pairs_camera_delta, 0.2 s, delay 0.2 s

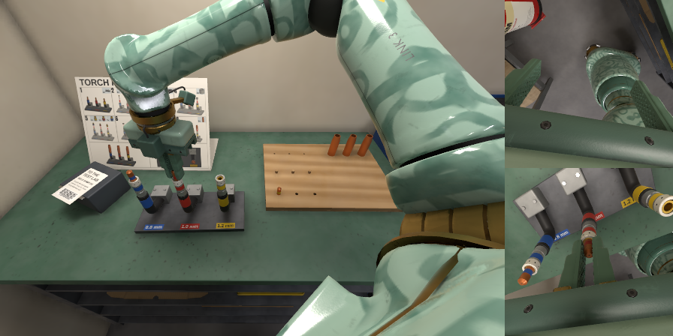R -167 9 444, -1 72 69, 98 16 -15, 11. L -408 185 113, 0 72 69, 77 -45 46, 110. Base. Head -40 44. Camera 511, 0 -72 -69

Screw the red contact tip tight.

R: position x=+0 y=+0 z=-1 grip=+11 | L: position x=+0 y=+0 z=+0 | base forward=+0 left=+0 turn_left=+0.0
